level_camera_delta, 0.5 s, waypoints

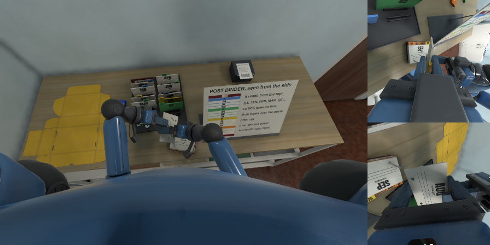R -63 695 264, -73 63 26, -67 -73 -12, 89. L -90 662 295, 67 73 12, 73 -63 -27, 20. Base. Head 0 66. Camera 855, 0 91 41, 100 0 0

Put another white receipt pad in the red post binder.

R513516505488512497490 L468480511507507507500 B500500500
